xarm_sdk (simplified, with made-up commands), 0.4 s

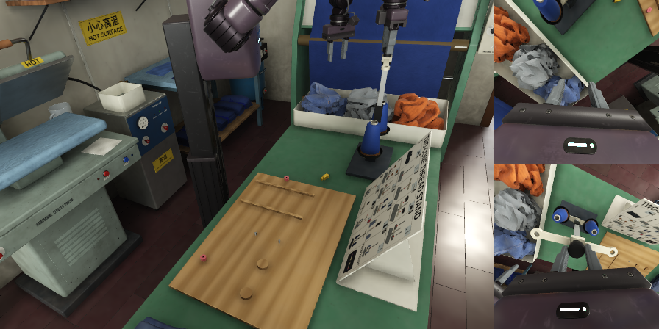R 548 -5 444, 0 0 -100, 3 -100 0, 32. L 427 197 367, 0 0 -100, -94 -34 0, 46. Base. Camera 199 -1074 756, -11 82 -57, 99 7 -9
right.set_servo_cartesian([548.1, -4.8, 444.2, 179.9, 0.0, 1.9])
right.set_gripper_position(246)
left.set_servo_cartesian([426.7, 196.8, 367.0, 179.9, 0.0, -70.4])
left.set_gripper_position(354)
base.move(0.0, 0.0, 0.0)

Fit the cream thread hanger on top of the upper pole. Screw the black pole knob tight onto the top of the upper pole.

right.set_servo_cartesian([547.6, -4.8, 442.7, 179.8, 0.0, -4.3])
right.set_gripper_position(171)
left.set_servo_cartesian([426.6, 196.9, 367.2, 179.9, 0.0, -70.4])
base.move(0.0, -0.1, 0.0)
